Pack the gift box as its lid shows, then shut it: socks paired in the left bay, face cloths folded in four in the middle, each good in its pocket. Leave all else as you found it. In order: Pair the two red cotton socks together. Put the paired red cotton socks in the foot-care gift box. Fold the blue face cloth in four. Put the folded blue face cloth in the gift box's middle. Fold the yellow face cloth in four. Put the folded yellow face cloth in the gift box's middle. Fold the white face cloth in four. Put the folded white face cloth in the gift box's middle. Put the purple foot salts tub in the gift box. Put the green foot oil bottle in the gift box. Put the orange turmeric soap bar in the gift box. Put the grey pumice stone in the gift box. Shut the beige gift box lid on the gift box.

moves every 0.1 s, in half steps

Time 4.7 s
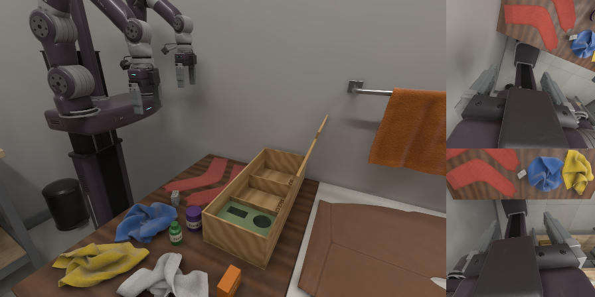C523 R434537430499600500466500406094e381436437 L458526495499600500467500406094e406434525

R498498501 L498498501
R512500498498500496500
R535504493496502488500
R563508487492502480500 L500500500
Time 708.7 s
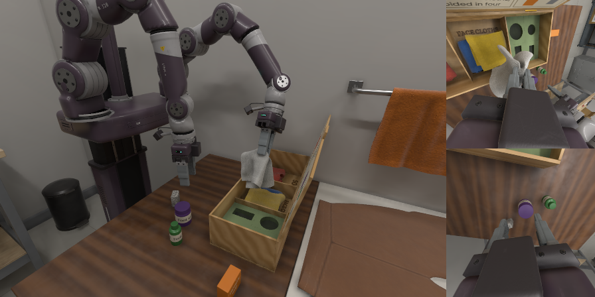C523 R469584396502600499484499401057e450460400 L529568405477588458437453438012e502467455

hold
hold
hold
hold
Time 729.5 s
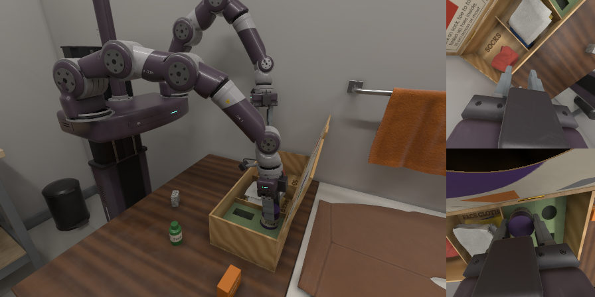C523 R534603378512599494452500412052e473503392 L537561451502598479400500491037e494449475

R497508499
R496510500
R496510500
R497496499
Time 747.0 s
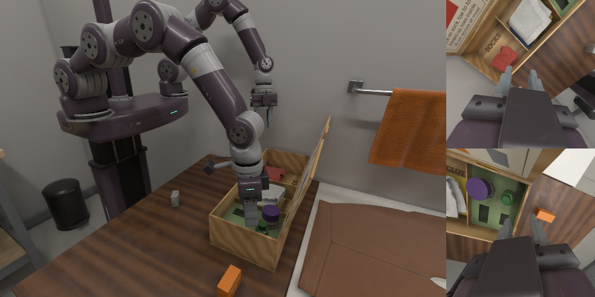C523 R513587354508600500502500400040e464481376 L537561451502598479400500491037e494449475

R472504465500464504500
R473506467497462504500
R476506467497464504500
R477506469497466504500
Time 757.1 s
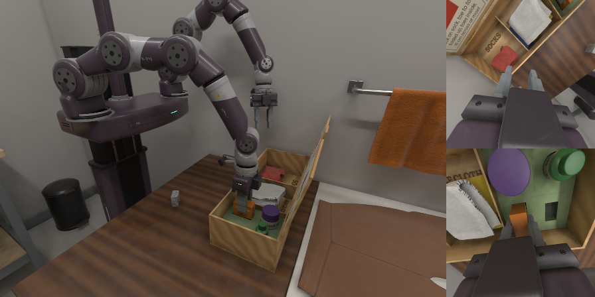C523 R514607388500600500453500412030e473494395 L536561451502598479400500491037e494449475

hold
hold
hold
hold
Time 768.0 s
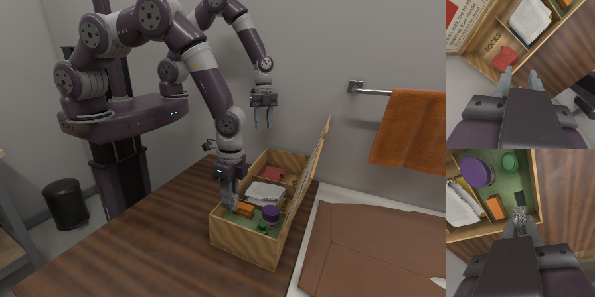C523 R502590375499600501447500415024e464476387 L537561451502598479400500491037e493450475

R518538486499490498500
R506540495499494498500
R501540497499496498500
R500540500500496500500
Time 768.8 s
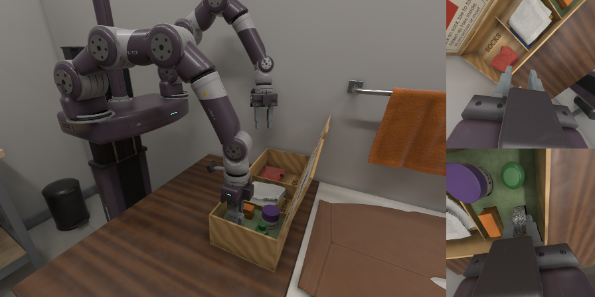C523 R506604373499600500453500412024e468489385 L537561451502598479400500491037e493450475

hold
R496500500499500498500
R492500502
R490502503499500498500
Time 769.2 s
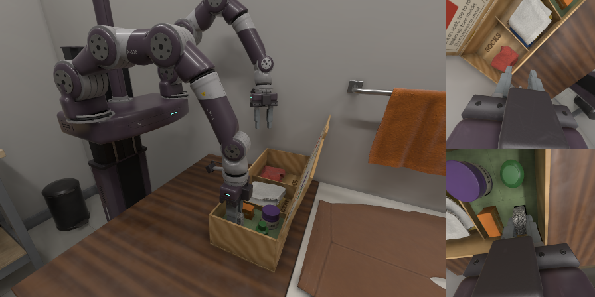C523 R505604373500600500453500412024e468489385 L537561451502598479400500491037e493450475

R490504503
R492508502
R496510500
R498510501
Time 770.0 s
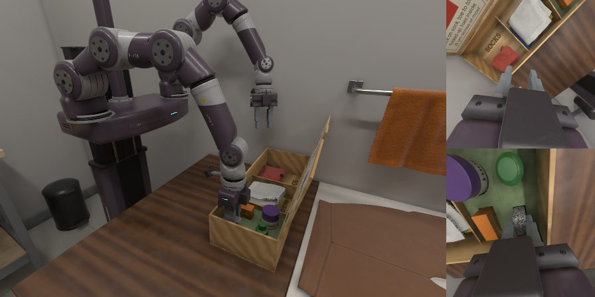C523 R504608373500600500453500412024e469492385 L537561451502598479400500491037e493450475

R498508501
R498510501
R498510501
R497510499
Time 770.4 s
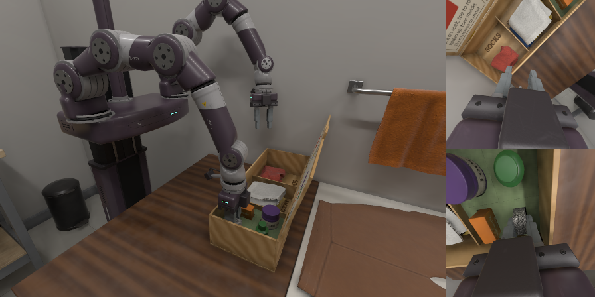C523 R504610373500600500453500412025e469494385 L537561451502598479400500491037e493450475

R497498499
hold
hold
hold
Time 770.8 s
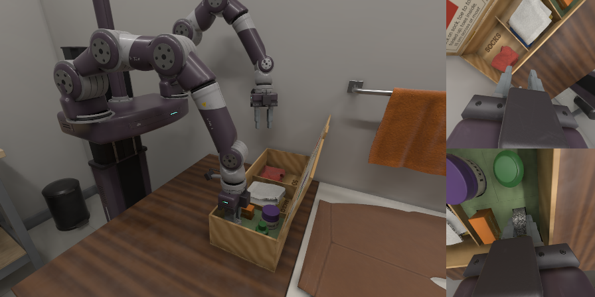C523 R504610373500600500453500412024e469494385 L537561451502598479400500491037e493450475

hold
hold
R498498501500500500510
R498498501500500500507
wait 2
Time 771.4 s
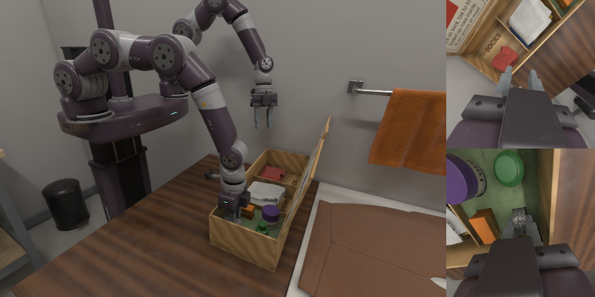C523 R504610373500600500453500412024e469494385 L537561451502598479400500491037e493450475

hold
hold
hold
hold
R497472499
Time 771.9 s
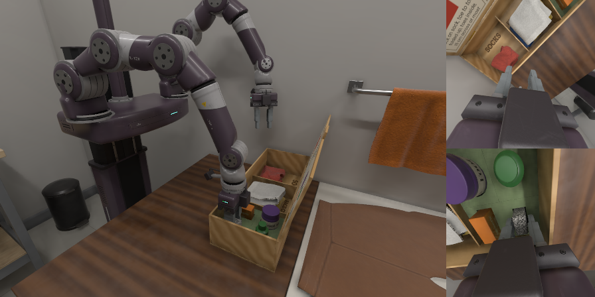C523 R504610373500600500453500412031e469494385 L537561451502598479400500491037e493450475

R497446499
R498428501501500497500
R498424501
R500420500499498498500
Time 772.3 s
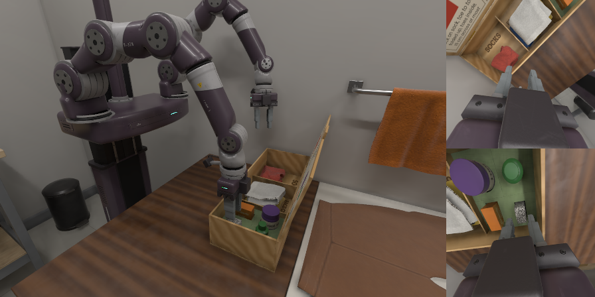C523 R504597374502600500453501412031e466482386 L537561451502598479400500491037e493450475

R503418501498496496500
R505418502498492492500
R506422503496486488500
R508426503493482488500
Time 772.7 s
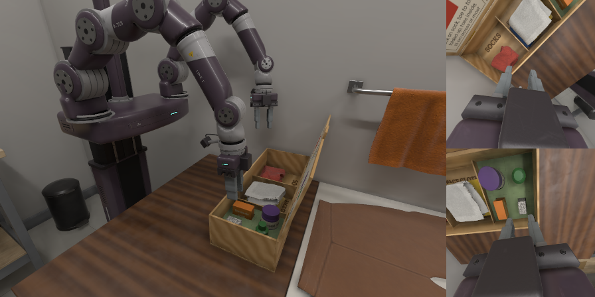C523 R505581374508600498458502409031e460469388 L537561451502598479400500491037e493450475

R508436503494482489500
R505458502496490493500
R501484502
hold
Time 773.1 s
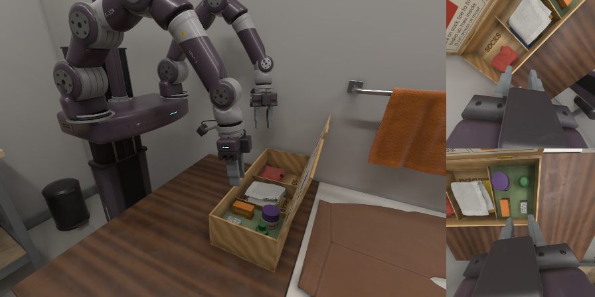C523 R507572374513599496466501406031e456462390 L536561451502598479400500491037e493450475

hold
hold
hold
R478498496500502500503 L503478480495508496500
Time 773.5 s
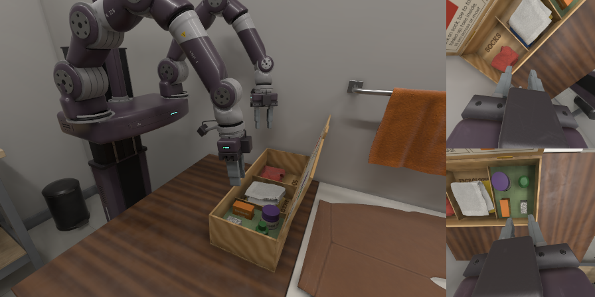C523 R507572374513599496466501406031e456462390 L537561451502598479400500491037e493450475

R458498493501506502505 L511458460492516493503
R443498491501508502500 L514446450491520491500
R439500491501508502504 L516446449491520491500
R439500491502510504500 L520448444492520489500
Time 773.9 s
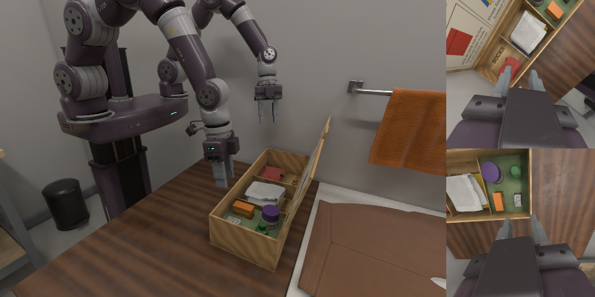C523 R497572373512599496461501408040e451459389 L540551442504596473400505504040e490447474

R437498492502510504503 L524452442493520486503
R436498491502510504500 L528460442494520485500
R432498491502510504504 L530466441497520486500
R432500491502510504500 L530480441499518485500
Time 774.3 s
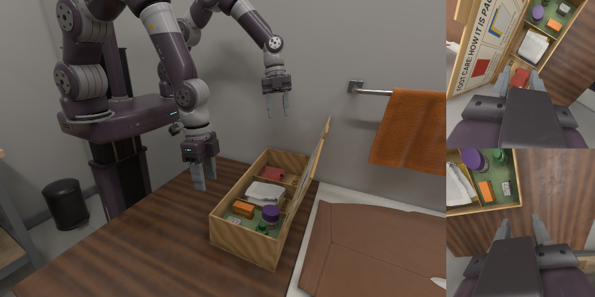C523 R484572371510599497454501411047e446455387 L546543430509595469403515518043e489447470

R432500491500510504503 L535488441500518482503
R432500491501510506500 L538496444501516481500
R433498492502512504504 L539498446505514479500
R433498492502512504500 L539498446507512478500
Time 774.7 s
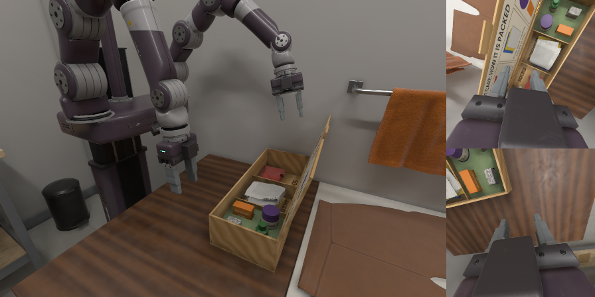C523 R471572369507600497449501414054e440452385 L553542419516594469408525529046e492451464

R435498491500510504503 L540498447509510477500
R437500492500508504500 L541498449510508477500
R442500492502508504503 L542498451512508476503
R446498492502508504500 L540498456512506476500
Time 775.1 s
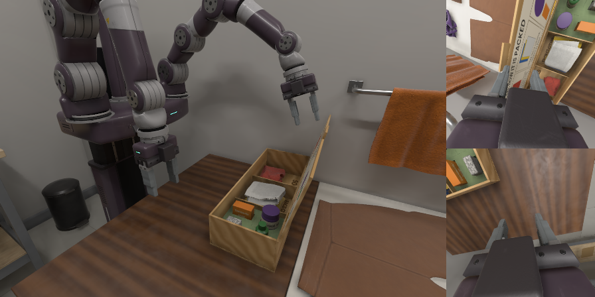C523 R457572367505600498442501419060e434450382 L563542406530592475416538539049e494457456

R452498494502508504500 L537498463511504478500
R467500497 L522498477506502486500
L508498494
hold
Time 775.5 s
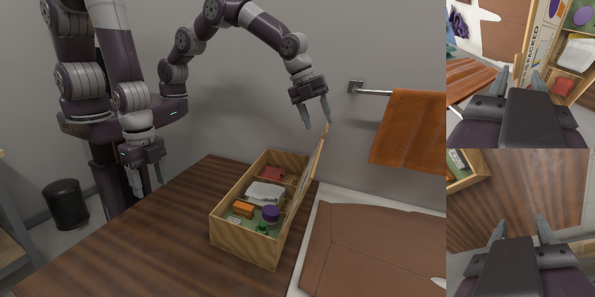C523 R450572366503600498439501421060e431449381 L568542401539590479421544543049e495462451

hold
hold
hold
R501498502 L497500504
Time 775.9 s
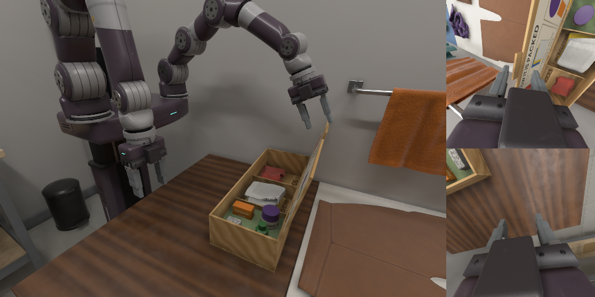C523 R450572366503600498439501421060e431449381 L569542401539590479421544543049e495462451

L498500505
hold
hold
hold
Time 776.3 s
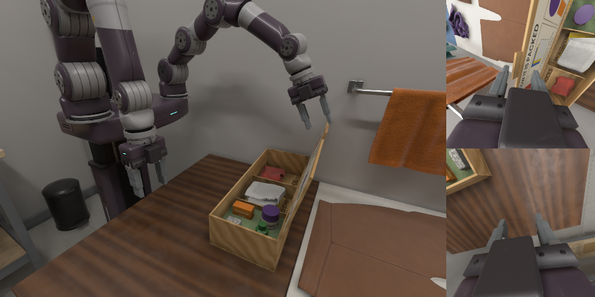C523 R451572366503600498439501421060e431449381 L569542402539590479421544543049e495461452

L505508497
L512516493500500500496
L514520493
L512518493500500500495
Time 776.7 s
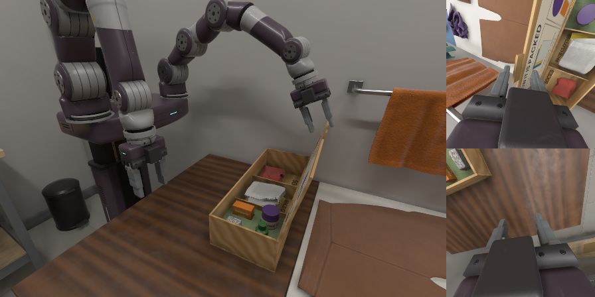C523 R451572366503600498439501421060e431449381 L571545400539590479421544543045e497465450

L509516495
L507512496500500500486
L504508498
L502504499
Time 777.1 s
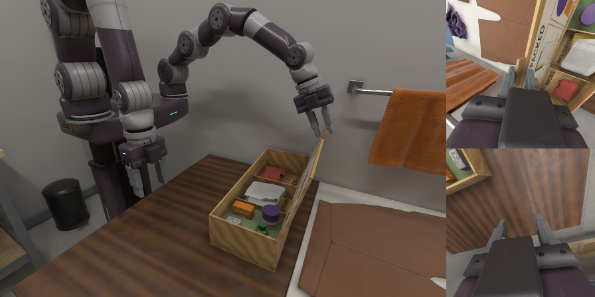C523 R451572366503600498439501421060e431449381 L573548399538590480421543543026e499468449

hold
hold
hold
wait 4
L495496503
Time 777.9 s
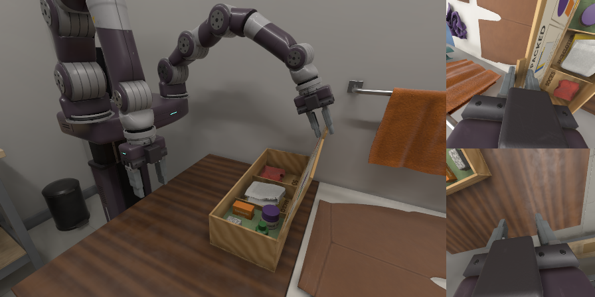C523 R451572366503600498439501421060e431449381 L573549399538590479421544543026e499469449

L491496505499500498500
L488496507
L487496509499502498500
L489496508
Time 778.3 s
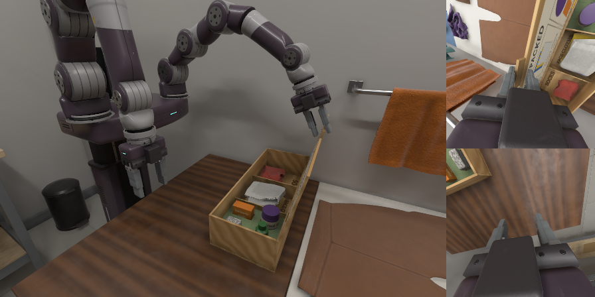C523 R451572366503600498439501421060e431449381 L571548400539589479422545543026e498466450

L489496508499500498500
L489496508
L488496507
L489496506499500498500
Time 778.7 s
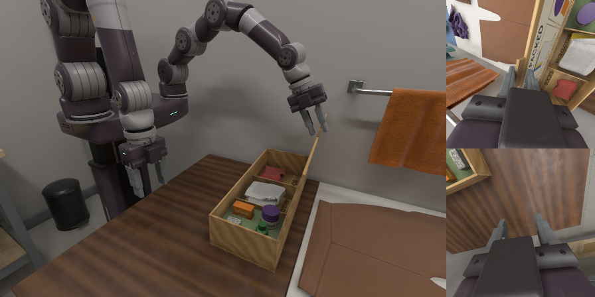C523 R451572366503600498439501421060e431449381 L569548401540589478422546543026e496464451

hold
L496498505
hold
hold
L490498507498500501497
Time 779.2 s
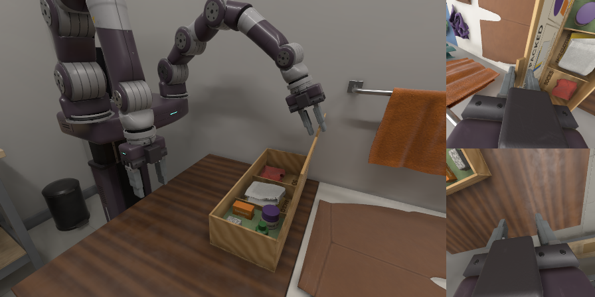C523 R451572366503600498439501421060e431449381 L568548401541589478422546543026e496463451

L481498512497500499496
L476498515
L473498517498500496500
L472498515
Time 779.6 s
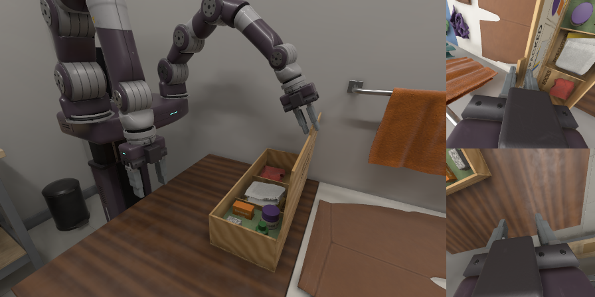C523 R451572366503600498439501421060e431449381 L564547404542588477423548542022e493459453

L472500515498500496497
L471500518498500496500
L469502518498500496500
L467504519498500496500
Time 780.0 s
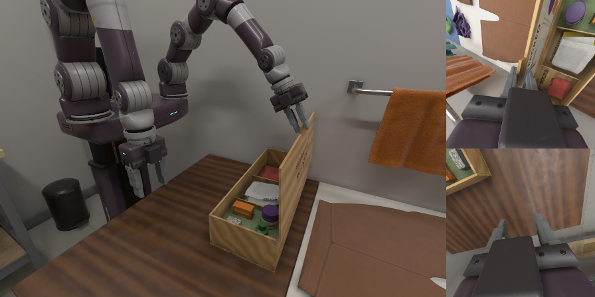C523 R451572366503600498439501421060e431449381 L558548407544586475424551541019e489455455

L464506521498500496500
L457508522497500495500
L454510524497500495500
L452512525497500495500
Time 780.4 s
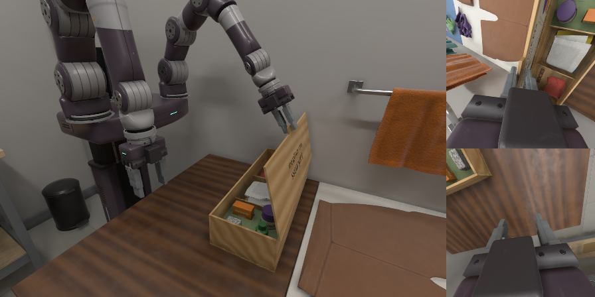C523 R451572366503600498439501421060e431449381 L550550411548584474426554540019e483452458

L454516524497500495500
L454522524497500495500
L455526526497500495500
L457528525497500495500
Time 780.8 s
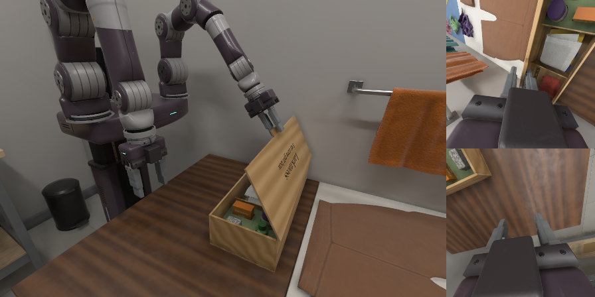C523 R451572366503600498439501421060e431449381 L541553416552581472429559539019e473458465

L458530524498500496500
Re502500499 L460530523498500496500e463536528
L466530522498500496500e475522517
L468532521497498495500e488510507
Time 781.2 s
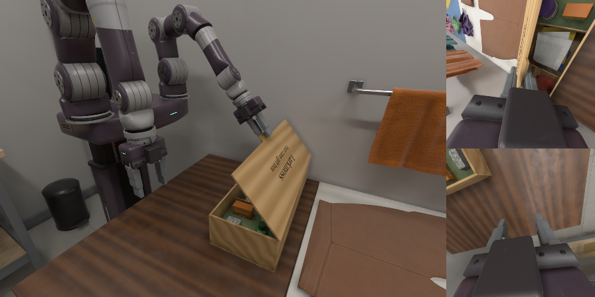C523 R451572366503600498439501421060e431449381 L534559420554578470431562537019e465465471

L469532518e496502497
L470532516497500495500e498506496
L470536516497500495500e498512496
L469538514495500494500e499516494
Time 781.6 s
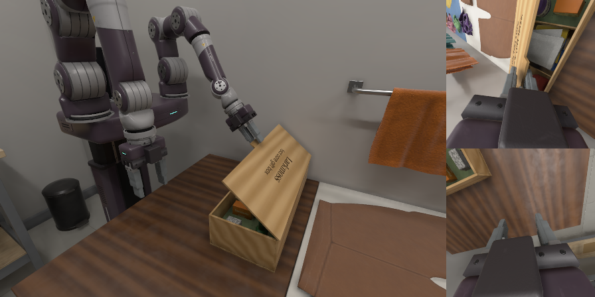C523 R451572366503600498439501421060e432449380 L528567424558576469433565536019e464467470

L470540516495500494500e501520493
L473538514e503522492
L477538512497500495500e505522488
L481536510497500495503e511520483
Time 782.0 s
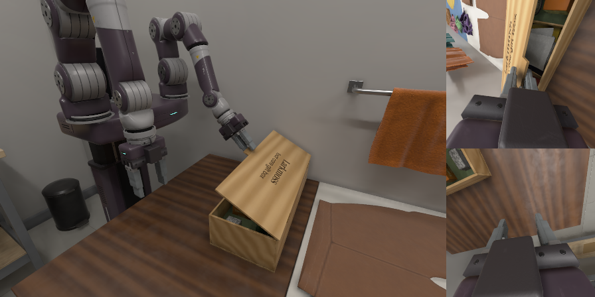C523 R451572366503600498439501421060e431449381 L522575426560573467436569534019e465471468

L482534509497500495500e515518481
L487530509e515518481
L488526507498500496500e512518485
L491518505e510514488
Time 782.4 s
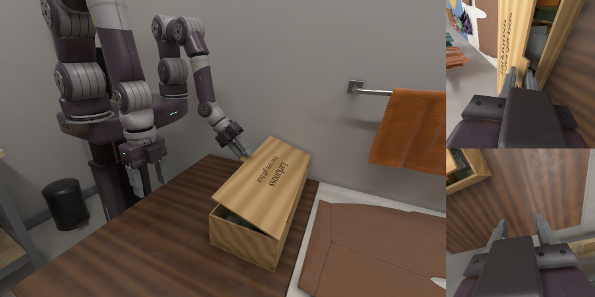C523 R451572366503600498439501421060e432449381 L519582428562570466438571533023e467476464

L495510503e504508495
L499502503499500498500
L499498503
hold
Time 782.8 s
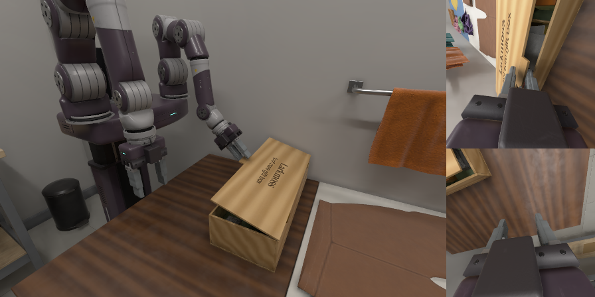C523 R451572366503600498439501421060e431449381 L519583428563569466439572533023e468477464

hold
L497504504
L496508505
L496510505499500498500
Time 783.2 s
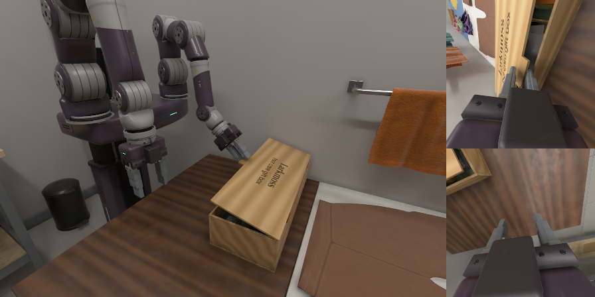C523 R451572366503600498439501421060e431449381 L519585428563569466439572533023e468478463

L493508504
L493508504499500498500e507508492
L495508503e510506488
L496510505499500498500
